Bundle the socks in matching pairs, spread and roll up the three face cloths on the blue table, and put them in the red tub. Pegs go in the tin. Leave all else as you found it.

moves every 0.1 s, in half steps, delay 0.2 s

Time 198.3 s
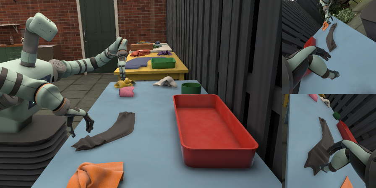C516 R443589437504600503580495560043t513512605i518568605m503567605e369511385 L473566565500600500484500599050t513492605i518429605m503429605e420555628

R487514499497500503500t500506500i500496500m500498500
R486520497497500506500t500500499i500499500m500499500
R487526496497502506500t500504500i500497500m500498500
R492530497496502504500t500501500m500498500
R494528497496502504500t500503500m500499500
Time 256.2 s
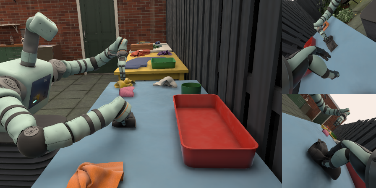C516 R480597478504590543508457590006t513524605i518542605m504544606e420575396 L473566565500600500484500599050t513492605i518429605m503429605e420555628

R499482507480498500500
R499476510475496500500
R499474513469496503500
R499474513466496503500
R497476514466494500500
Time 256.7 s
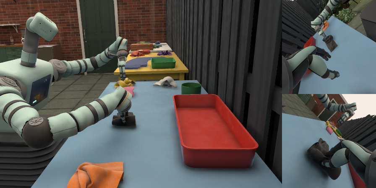C516 R480593479501597525506474597006t513524605i518542605m504544606e427565400 L473566565500600500484500599050t513492605i518429605m503429605e420555628

R496476518467494499500
R496478521466496500500i499492497
R496480524466496500500
R494482525467494502500
R493486527467494499500
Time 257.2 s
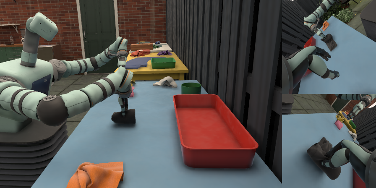C516 R480588483500600496502504600006t513524605i518541605m504543606e434554407 L473566565500600500484500599050t513492605i518429605m503429605e420555628

R494492525467496499500
R494496528467496499500
R496498530466494497500
R496500533466494497500
R494502534467496499500
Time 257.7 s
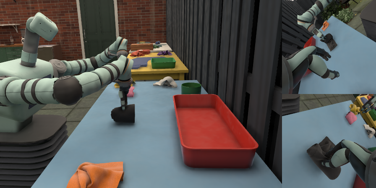C516 R479586490501593462497538593006t513524605i518541605m504543606e443541426 L473566565500600500484500599050t513492605i518429605m503429605e420555628

R496502533469496497500
R494502531467494496500
R494504528467494496500
R494506528467496496500
R494510525467496496500
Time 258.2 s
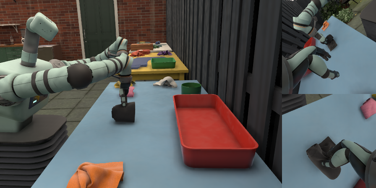C516 R479587498505578438494563578005t513524605i518541605m504543606e445536443 L473566565500600500484500599050t513492605i518429605m503429605e420555628

R493514524467496496500
R494514520473496496500
R496512516477496497500
R496510510483498497500
R494506506489498497500
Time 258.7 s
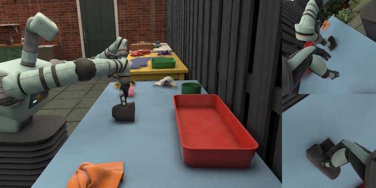C516 R478590504509556417493583555005t513524605i518541605m504543606e444536464 L473566565500600500484500599050t513492605i518429605m503429605e420555628

hold
R496498499499500499500
hold
hold
hold
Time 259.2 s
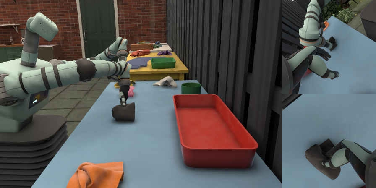C516 R478592506511547412494588547005t513524605i518541605m504543606e442537471 L473566565500600500484500599050t513492605i518429605m503429605e420555628

hold
hold
R499498496
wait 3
R497496500 L499496504t500505500i500495500m500495500
R496496501 L499496510t500511500i500490500m500490500
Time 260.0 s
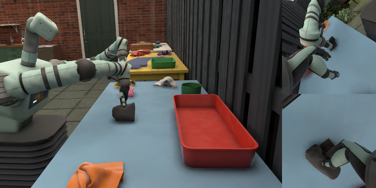C516 R478592506511547412494588547005t513524605i518541605m504543606e442537471 L473566565500600500484500599050t513492605i518429605m503429605e420555628

R496498504 L499498518500502500500t500515499i500485500m500485500
R494498506 L499498524t500514499m500486500
R494498509 L499496533500502500500i500492499
R494498509 L500496537500502500500
R496498507 L500498534500504500500
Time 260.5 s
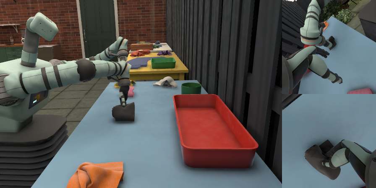C516 R478592507511547412494588547005t513524605i518541605m504543606e442538472 L473566570500600500485500599081t513508604i518413605m503413606e418554629

R497498506 L500496528t500501500
R496498504 L500496520
L499498513503500500500
L497496506
hold
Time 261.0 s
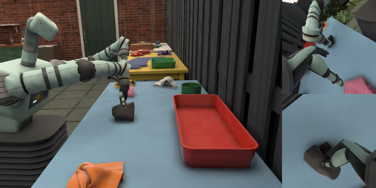C516 R477592510511547412494588547005t513524605i518541605m504543606e441538475 L474566578500600499487501599081t512511603i518411604m503411605e415553631

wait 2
Rt501515496i499495498m500497498
Rt501509498i500503500m500503499
Rt500501499i500513502m500511500
Rt500499499i500515501m500512500
Rt500498499i500515499m500510499
Ri500511498m500505500
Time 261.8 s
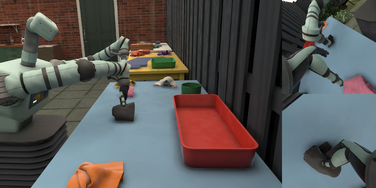C516 R477592510511547412494588547008t513525605i518544606m504547605e441538475 L474566579500600500487500599081t512511603i518411604m503411605e415553631

Rt500499500i500503499m500501500
Ri500499500
Ri500497500
hold
hold
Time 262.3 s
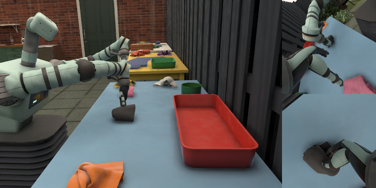C516 R477592510511547412494588547021t513523604i518557605m503556605e441538475 L474566579500600500487500599081t512511603i518411604m503411605e415553631

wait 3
R496492507503500500500 L499498507500502500500
R496484516508500500500 L500498517
R496478524513500501500 L499496527500504500500
R493474527518500501500t500497500i500503500m500503500 L497496531500506500500
R494472517524500501500t500491500i500509500m500509500 L500498531500504500500
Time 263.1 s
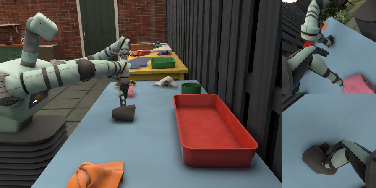C516 R477591512511550414494587549020t513523604i518556605m504556605e441538476 L474566581500600500488500599081t512511603i518411604m503411605e414553631

R497470503528500503500t500486500i500514500m500514500 L500498528500504500500
R499470493533500504500t500483500i500517500m500517500 L500500525501504499500
R499470487534502506500t500482500i500517500m500517500 L499502521
R499474484533502504500t500482500i500517500m500517500 L499504518500502500500
R499476484533502504500t500485499m500515500 L497506517500504500500
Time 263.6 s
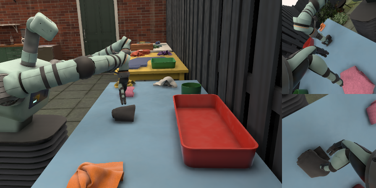C516 R477585516510569428492573568047t513510605i518569606m503569605e443534467 L475567590500600499493501600081t512511603i518411604m503411605e412552633

R500480483533502504500i500508499 L497506514
R501484482533502504500i500504499 L499506510
R501486479533502504500 L497506508
R500488475533500504500 L497506508
R500488469533500504500e498526436 L497506508
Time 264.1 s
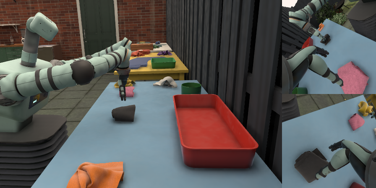C516 R477580513506588453491547588081t512490603i518588605m503589605e445536449 L475569594500600499495501600081t512511603i518411604m503411605e411552633

R501490467533502504500e494528435 L497506508
R501492465533502504500 L499506507
R501492462533500504500 L499506504
R500494463527500504500 L497506503
R500498469523500503500 L496504501
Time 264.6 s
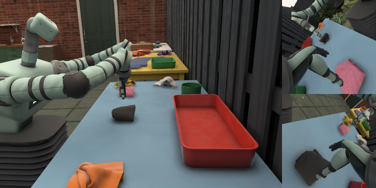C516 R478578506503598483491518598081t512490603i518589604m503590605e444543430 L475572597500600499495501600081t512511603i518411604m503411605e410553634

R500498477517500503500 L497502500
R499498484511500503500 L497502500
R499498490
hold
L497496497
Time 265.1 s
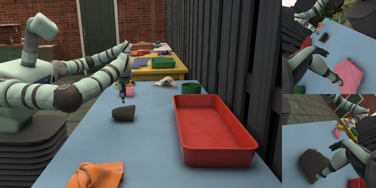C516 R478577500500600502490498600081t512490603i518589604m503590605e441551419 L475574598500600500495500600081t512511603i518411604m503411605e409554634

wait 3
Lt500501500i500499500m500499500
Lt500506498i500493497m500496498
Lt498513493i500486492m500489494
Lt500517489i500481487m500485490
Lt501515488i500485489m500484489
Li500489491m500488491
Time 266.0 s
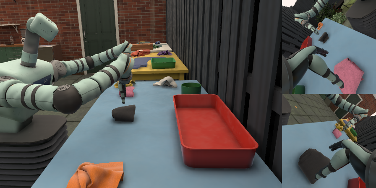C516 R478578499500600503491497600081t512490603i518589604m503590605e440551419 L475574598500600500495500600081t512519599i518403601m503404602e409554634

Li500493493
Li500495494
Li500496495
Li500497496
Li500498496
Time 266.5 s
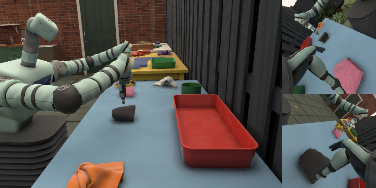C516 R478578499500600503490497600081t512490603i518589604m503590605e440551419 L475574598500600500495500600081t513531589i517390592m503389591e409554634

hold
hold
Li500501500
L497500497500502500500
R497500497 L497504497i500501501
R497504497500502500500 L497506497
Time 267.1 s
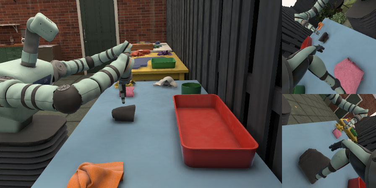C516 R478578499500600503491497600081t512490603i518589604m503590605e440551419 L475574598500600500495500600081t513531589i517389589m503389591e409554634

R497506497 L496508496
R497504497 L497508494501502501500
R497504497 L499506496
R497506497 L497506497
R496506496500502500500 L497508497501502499500
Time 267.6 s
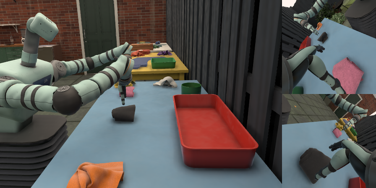C516 R478579499500600503491497600081t512490603i518589604m503590605e440552418 L475577597499600500496500600081t513531589i517390590m503389591e410556634

R496504496 L497508497
R497504497 L496508496500502500500
R499504499 L497508497
R497506497 L497508497
R497506497499502499500 L497506497500502500500
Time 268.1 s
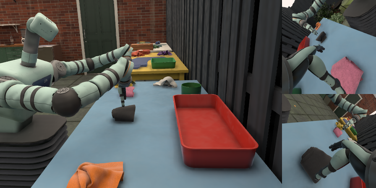C516 R478581499500600502492498600081t512490603i518589604m503590605e440553417 L475580597500600500498500600081t513531589i517390590m503389591e410557634

R497504497 L499506496
R497504497 L499508496
R497506497 L497508497
R497506497 L497506497500502500500
R497506497499500501500 L497508497
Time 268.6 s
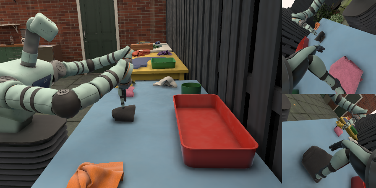C516 R478584498500600502493498600081t512490603i518589604m503590605e440554417 L475583596499600500499500600081t513531589i517390590m503389591e410559634

R497506497 L497508497
R497506500500502500500 L497508497501502499500
R497506500 L497506497
R497506497 L496506499
R497506497 L496508499
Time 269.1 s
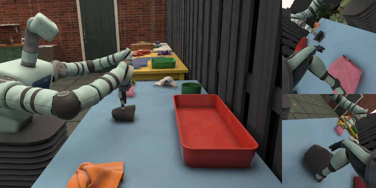C516 R478586498500600501494499600081t512490603i518589604m503590605e440556417 L475586596500600500500500600081t513531589i517390590m503389591e410561633

R499506499 L497508497500502500500
R499506499 L499508499
R497506497499502499500 L499508499
R497506497 L497508497e507518493
R499506499500500500500 L496506499
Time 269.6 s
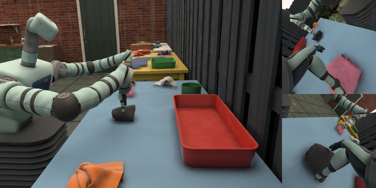C516 R478589498500600501494499600081t512490603i518589604m503590605e439557417 L475589596500600500502500600081t513531589i517390590m503389591e410563633

R497508500 L497508500
R496508499 L499508499
R497508497 L497508497
R499508499 L497508497
R499508499 L497506497
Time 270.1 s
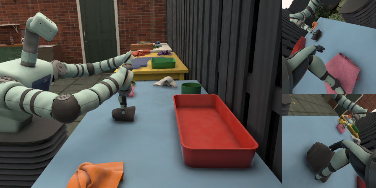C516 R478592498500600501495499600081t512490603i518589604m503590605e439558417 L475592596500600500502500600081t513531589i517390590m503389591e410566633

R499508499 L497506500
R497506497 L497508500
R497508497 L499508499
R499508499 L497508497
R499508499 L497508497
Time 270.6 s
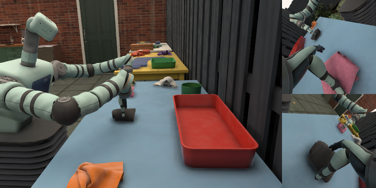C516 R478595498500600501495499600081t512490603i518589604m503590605e439560417 L475595596500600500502500600081t513531589i517390590m503389591e409567633

R497508497 L499506499
R497508497 L497506500
R499508499 L496506499
R497510500 L497506497
R497510500m500499500 L499508499
